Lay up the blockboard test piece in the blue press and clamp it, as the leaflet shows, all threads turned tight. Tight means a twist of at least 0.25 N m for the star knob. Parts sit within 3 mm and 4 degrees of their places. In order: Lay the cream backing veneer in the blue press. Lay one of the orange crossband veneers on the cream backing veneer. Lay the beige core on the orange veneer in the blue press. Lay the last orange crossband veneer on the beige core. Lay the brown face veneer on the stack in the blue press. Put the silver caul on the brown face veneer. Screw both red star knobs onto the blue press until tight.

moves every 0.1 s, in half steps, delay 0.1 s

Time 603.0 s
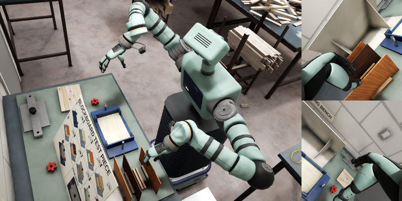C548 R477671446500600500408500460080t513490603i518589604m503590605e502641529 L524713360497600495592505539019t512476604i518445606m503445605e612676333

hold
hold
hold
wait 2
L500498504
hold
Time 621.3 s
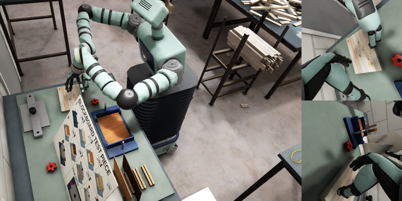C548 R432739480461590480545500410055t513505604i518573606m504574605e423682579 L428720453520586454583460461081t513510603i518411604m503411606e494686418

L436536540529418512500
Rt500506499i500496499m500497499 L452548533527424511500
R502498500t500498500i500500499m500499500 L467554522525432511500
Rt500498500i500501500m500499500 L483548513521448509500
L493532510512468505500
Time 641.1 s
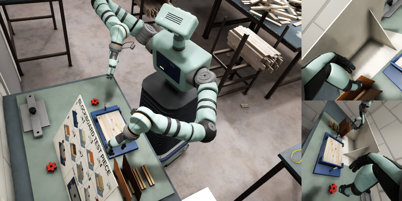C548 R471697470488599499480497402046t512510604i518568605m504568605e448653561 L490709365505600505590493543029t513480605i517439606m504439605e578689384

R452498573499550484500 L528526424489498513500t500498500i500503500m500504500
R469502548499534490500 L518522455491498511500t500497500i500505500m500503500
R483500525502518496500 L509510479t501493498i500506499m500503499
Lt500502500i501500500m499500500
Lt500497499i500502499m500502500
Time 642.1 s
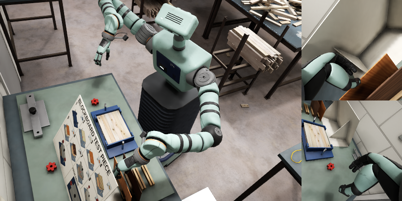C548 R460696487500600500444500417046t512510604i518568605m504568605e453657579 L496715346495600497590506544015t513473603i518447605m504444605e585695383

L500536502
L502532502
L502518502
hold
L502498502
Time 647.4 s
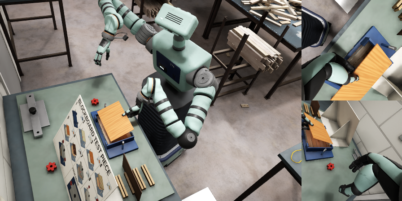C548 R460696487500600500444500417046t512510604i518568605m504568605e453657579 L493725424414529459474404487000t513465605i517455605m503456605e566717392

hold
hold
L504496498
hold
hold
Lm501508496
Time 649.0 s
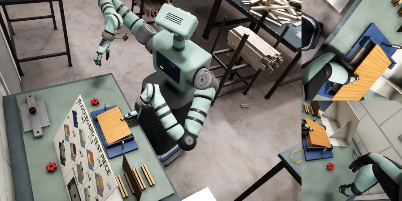C548 R460697487500600500444500417046t512510604i518568605m504568605e453657579 L491735424412524459475403498000t513465605i518455605m503456605e569727396

L500504500513500473500i500499500
L500504500515500473500t500501500i500498500m500498500
L504502502513500475500t500502499i500497500m500497500
L506502502509500481500t500506499i500494500m500491500
L512500503505500490500t500507499m500489501
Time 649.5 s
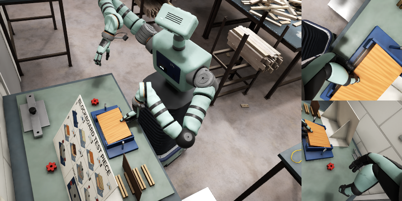C548 R459697487500600500444500417046t512510604i518568605m504568605e453657579 L492737424420548463453413487003t513469605i518452605m503456604e564718393

L518500505t500506499i500497500m500487502
L516502507t500502500m500489502
L516504507
L519502509t500499500e508508500
L521496511t500499500m500501500e508504498
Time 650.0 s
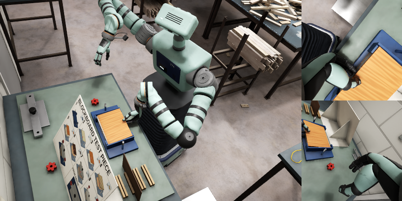C548 R460697487500600500444500417046t512510604i518568605m504568605e453657579 L496738425422551464451414486017t513475604i518448605m503443605e565716392

L521488511m500504500
L518482507m500505500
hold
L504494502
hold
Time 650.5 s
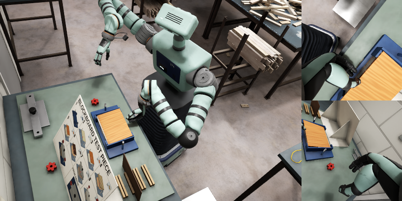C548 R460696487500600500444500417046t512510604i518568605m504568605e453657579 L499736427422551464451414486014t513474604i518448605m503447606e566714391

hold
L494496496
L487496491
L485498489
L487498491
L490498495
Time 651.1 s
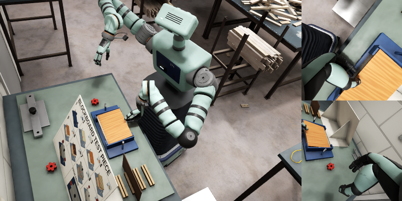C548 R460697487500600500444500417046t512510604i518568605m504568605e453657579 L497736425422551464450414486014t513474604i518448605m503448606e565714391

L494500496
hold
L502496502
L514492507
L527488513
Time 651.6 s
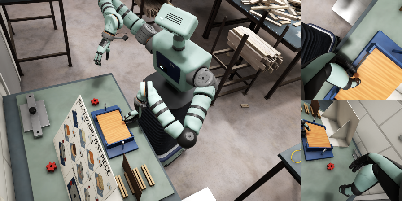C548 R460697487500600500444500417046t512510604i518568605m504568605e453657579 L495736424422551464450414486014t513474604i518448605m503448606e565715391

L521490509
hold
hold
hold
hold
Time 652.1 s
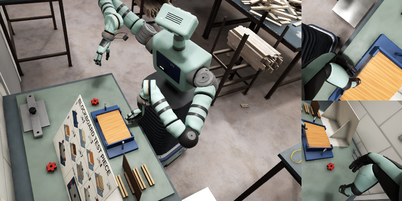C548 R460697487500600500444500417046t512510604i518568605m504568605e453657579 L498735426422551464451414486014t513474604i518448605m503448606e566713390

L508476504
L512454503502498500500t500503500i500497500m500497500e494464492
L514440495510480505500
L513436483523458513500t500502500
L510450463533440518500
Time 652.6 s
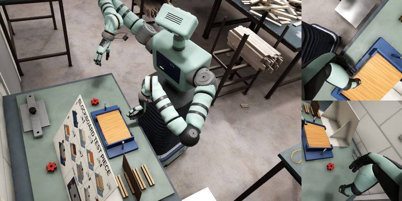C548 R460697487500600500444500417046t512510604i518568605m504568605e453657579 L500727426423551461453414480018t513476604i518446605m503446606e565705388

L505470446541426520500e541496488
L502478434543420522500e545508490
L502476424543418524500e549504489
L502472418543418524500e550502491
L503472412541420524500e546500493
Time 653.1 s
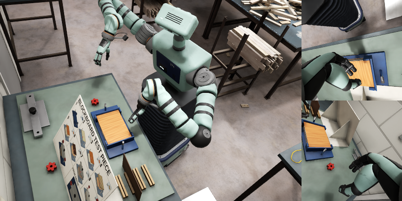C548 R460697487500600500444500417046t512510604i518568605m504568605e453657579 L502719412446557438495425435019t513476604i518445605m503445606e577701384

L505472408541420524500e542500496
L503472406541418524500e534498496
L503474404541420522500e526496499
L505478404541420522500e522498499
L505482408541420524500e516500499
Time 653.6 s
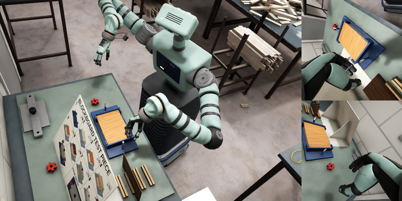C548 R460696487500600500444500417046t512510604i518568605m504568605e453657579 L503712383486580441570466437019t513476604i518445605m503445606e588699383

L505488410541418524500
L505496414541418524500
L506504422541420522500
L506512434539424522500
L505516446535430520500
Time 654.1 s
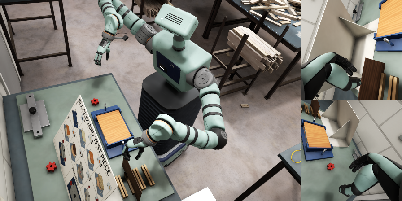C548 R460696487500600500444500417046t512510604i518568605m504568605e453657579 L505711359501597476600499501019t513476604i518445605m503445606e592699383

L504514464527448515500
L503510480517466509500
L502504492506484504500
L502500500500496502500
L500498504
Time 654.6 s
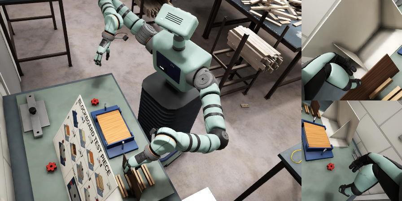C548 R460696487500600500444500417046t512510604i518568605m504568605e453657579 L505715350495600498590505544019t513476604i518445605m503445606e593700383

hold
hold
hold
L500496504
hold
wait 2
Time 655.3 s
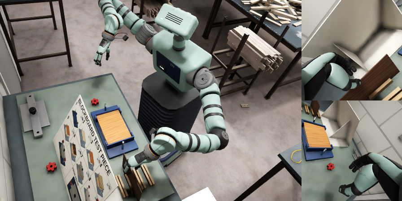C548 R460696487500600500444500417046t512510604i518568605m504568605e453657579 L505715351495600497590506544019t513476604i518445605m503445606e593700383

L502514504
L502532504500500498500
L502536502
L502532500
L500518502
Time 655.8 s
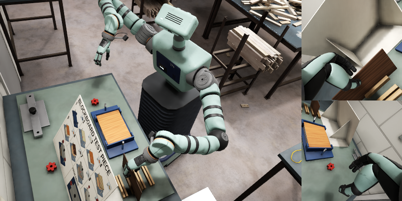C548 R460696487500600500444500417046t512510604i518568605m504568605e453657579 L505721351496600498590505544019t513476604i518445605m503445606e594703383

hold
hold
L502496502t500497500i500502500m500503500
Lt500495500i500504500m500506500
Lt500495500
Lt500495500i500504500m500506499
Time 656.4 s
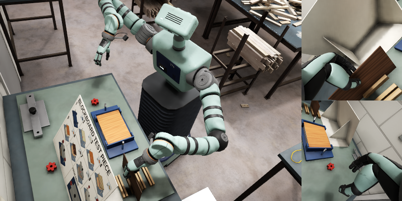C548 R460696487500600500444500417046t512510604i518568605m504568605e453657579 L505723351496600497590505544015t513474604i518446605m503447606e595704384

Lt500496500i500504500m500506499
Lt500496500i500504500m500505500
Lt500496500i500505500m500505500
Lt500495500i500505500m500504500
Lt500499500i500505500m500501500
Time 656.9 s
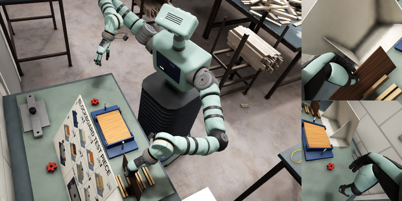C548 R460696487500600500444500417046t512510604i518568605m504568605e453657579 L505723351496600497590505544003t513468605i518452605m503455605e595704384

Lt500498499i500502500m500501499
Lt501492497i499503498m501503498
Lt501485494i499506496m501505497
Lt502483493i499509496m501506497
hold
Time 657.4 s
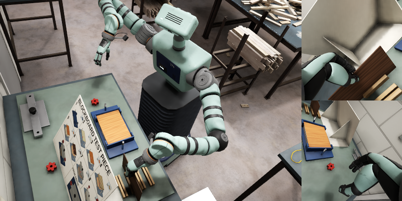C548 R460697487500600500444500417046t512510604i518568605m504568605e453657579 L505724351496600498590505544000t513467604i517456605m504456605e595704384

Lm500507497
hold
hold
L502474502
L500448502
L500420504498504498500
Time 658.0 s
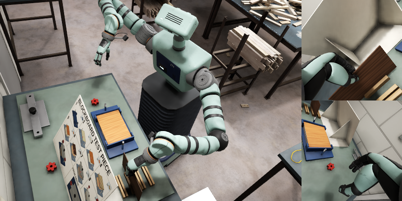C548 R460697487500600500444500417046t512510604i518568605m504568605e453657579 L505722351496600497590505544000t513466604i517456605m504456605e594703383

L500400508492512496500
L497410522473536487500
L494432538455562476500
L491452557446572471500e466484500
L488466575446574471500
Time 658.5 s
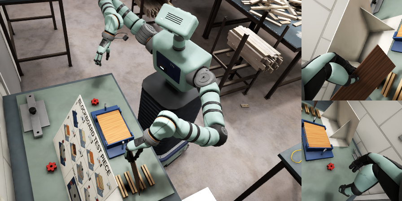C548 R460696487500600500444500417046t512510604i518568605m504568605e453657579 L504699356503596473600500510000t513466604i517456605m504456605e589692382

L487476591446576471500
L488486605446576471500
L486498613448576471500
L484508619448576469500
L484520619448578471500e452508507
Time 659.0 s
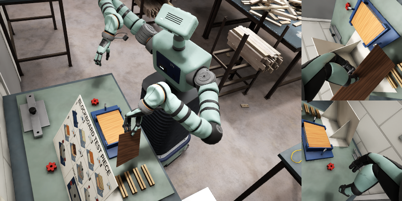C548 R460696487500600500444500417046t512510604i518568605m504568605e453657579 L500695378492572431583466455000t513466604i517456605m504456605e583689383

Re502494498 L486530617448578471500e448516509
L488540611450578471500e447520513
L490548605450578471500e447528515
L493560593450578471500e451542517
L494568574450576473500e463558516
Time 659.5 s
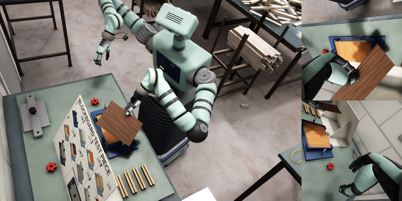C548 R460697487500600500444500417046t512510604i518568605m504568605e454656579 L495705412446538425518418445000t513466604i517456605m504456605e569693386

L497576554453574475500e481574517
L500576536459568476500t501485494e499582516
L503560522469552482500e507568514
L505538512477534487500e511548509
L502518504488516495500e506526506
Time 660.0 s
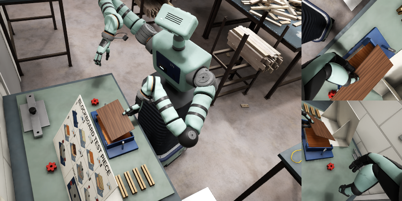C548 R460697487500600500444500417046t512510604i518568605m504568605e454656579 L493724424416529455476404483000t513466604i517456605m504457605e565710390

Le504510502
hold
hold
hold
hold
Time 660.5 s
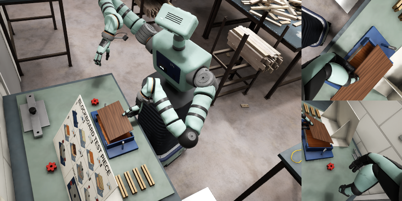C548 R459697487500600500444500417046t512510604i518568605m504568605e454656579 L493725424414529458474404487000t513466604i517456605m504457605e566713390

L504496500
L504496498
hold
hold
hold
L498506502490504499500
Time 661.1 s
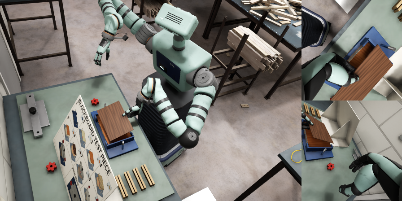C548 R460697487500600500444500417046t512510604i518568605m504568605e454656579 L493725424414529458474404487000t513466604i517456605m504457605e566713390

L496518500482506497500
L498526500486504499500
L500528500t500489496i500507497m500504498
L500526500500500498500t500496499i500502499m500501499
L500520500504500494500t500501500i500499500m500499500e502522508
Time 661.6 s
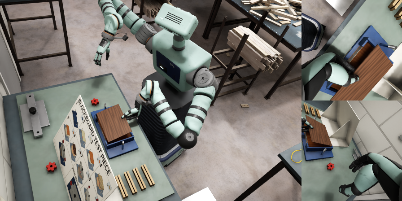C548 R459697487500600500444500417046t512510604i518568605m504568605e454656579 L492731424413526458472404497000t513466604i517456605m504457605e566718392

L502514500507500486500t500501500i500498500m500499500
L502508500511500477500t500502500i500498500m500498500
L500504500513500475500t500502500i500498500m500498500
L502504502513500475500t500505500i500495500m500493500
L506502504509500481500t500506499m500490500
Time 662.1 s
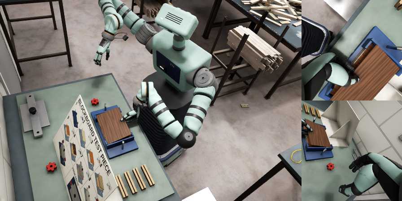C548 R459696487500600500444500417046t512510604i518568605m504568605e454656579 L491736424419542460458410490002t513469605i518453605m504456605e564716392

L512500503505500490500t500506499i500496500m500488501
L514500505t500502500m500488502
L514500505m500491502
L514504505
L514506507t500499500m500495502
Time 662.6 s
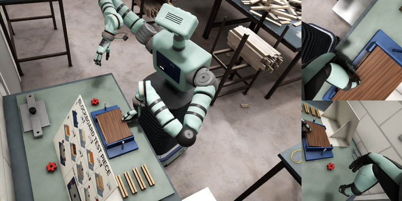C548 R460697487500600500444500417046t512510604i518568605m504568605e454656579 L494737425423552463450415486015t513475604i518449605m504446604e563712391

L519502509i500498501m500500501
L521494509m500505500
L521488509
L516484507
L508488506
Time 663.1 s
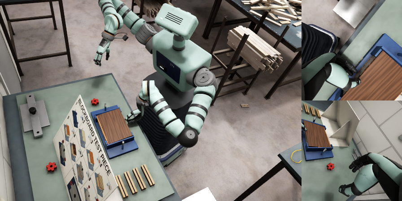C548 R460697487500600500444500417046t512510604i518568605m504568605e454656579 L499737427423552463450415486015t513474604i518447606m504446606e565710390

Lm500501500
hold
L502496500
L502496500
L494496496
L487496491
